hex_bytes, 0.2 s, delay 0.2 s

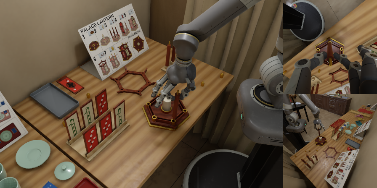R 164 765 786, -1 100 0, -98 -1 -20, 16, tips 0 -20 176, 30 95 176, 0 19 178, -30 94 176. Base. Camera 969, 1 69 72, 100 -2 0

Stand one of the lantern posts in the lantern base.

7F87FE83D7DE815802FEE800800800800800800800800800800800800800800800
